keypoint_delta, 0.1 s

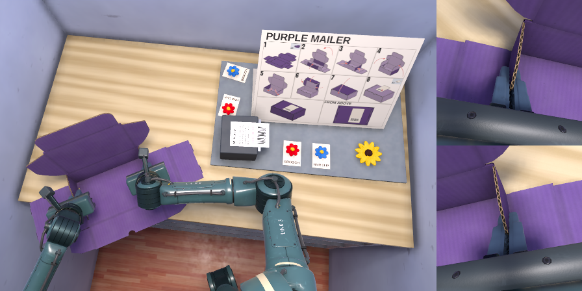R -219 998 256, -23 82 53, 92 0 39, 3. L -423 998 173, -24 80 55, 92 0 39, 3. Base. Camera 1026, 0 95 31, 100 1 0

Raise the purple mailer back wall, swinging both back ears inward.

R493510517521522465512522462 L502510498496506491504505495 B500500500
